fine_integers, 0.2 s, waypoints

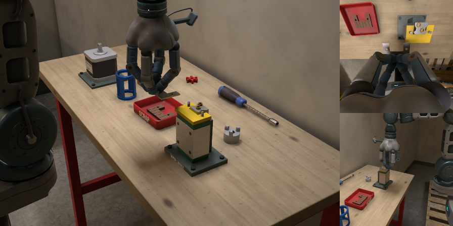R 533 91 999, 0 0 -100, -71 -70 0, 3, tips 0 -10 157, 10 0 157, 0 12 156, -13 0 156. Camera 147 -634 1396, 44 75 -50, 86 -51 -1
53291,9066,99912,-28988,12061,36,270,0,-967,15700,1048,0,15671,0,1203,15609,-1254,0,15648

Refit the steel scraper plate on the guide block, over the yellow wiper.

55835,4616,99889,-29014,11969,-17,0,0,967,14483,-1652,-100,13771,0,-1379,13832,1346,-100,13848
